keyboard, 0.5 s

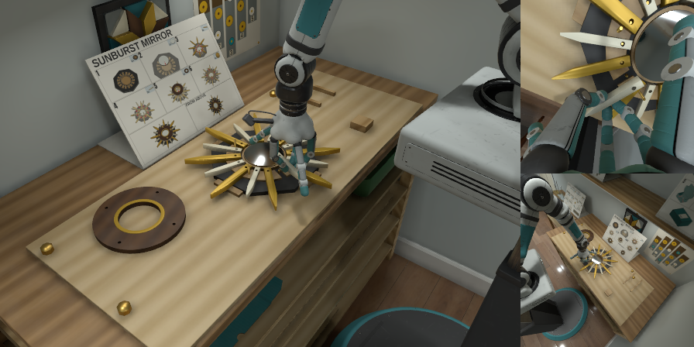R 76 662 872, 1 100 0, 87 0 50, 14, tips 0 -13 147, 113 -37 129, 9 13 148, -10 13 149, -113 -37 129. Base. Camera 743, 0 62 78, 100 -1 0

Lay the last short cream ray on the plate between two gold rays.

> a1 f29 s2 i3 l5 x14
